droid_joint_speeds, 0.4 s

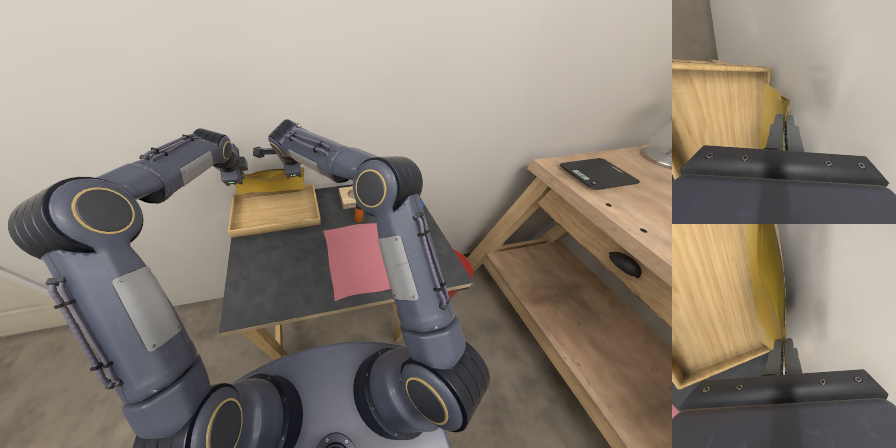R joints -25 58 4 50 -44 54 -50, 712 20 142, 57 1 -82, 82 1 57, 3. L joints -4 42 5 66 -37 43 -68, 710 199 141, 57 1 -82, 82 1 57, 3. Torso joints 449. Base. Head -10 50. Camera 50 -12 618, 63 -11 -77, -17 -98 0

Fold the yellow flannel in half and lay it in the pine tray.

[0.03, 0.07, -0.04, 0.06, -0.03, -0.14, 0.06, 0.96, 0.03, 0.11, -0.05, 0.05, -0.04, -0.17, 0.06, 0.96, 0.000, 0.000, 0.000, 0.000, 0.00, 0.00]
